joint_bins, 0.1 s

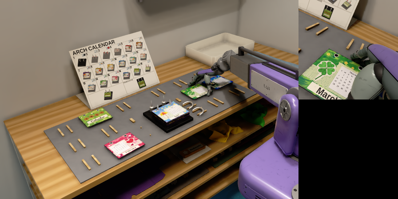R joints 33 77 205 43 -59 -43, 729 -281 20, 4 36 -93, 100 0 4, 93, tips 15 -16 119, 21 111 116, 4 111 119, -13 112 116, -28 107 95. Torso joints 687. Base. Camera -208 730 785, 69 -51 -51, -62 -78 -6

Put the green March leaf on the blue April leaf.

128 128 128 128 128 128 255 128 130 129 128 123 130 128 125 129 128 125 129 128 124 130 128 128 128 128
